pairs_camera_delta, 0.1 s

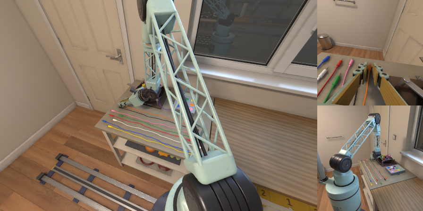R -294 -20 1058, -77 21 60, 35 -66 67, 21. Base. Camera 1560, 0 -71 -71

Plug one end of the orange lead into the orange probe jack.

position x=+0 y=+0 z=+0 grip=-21 | base forward=+0 left=+0 turn_left=+0.0
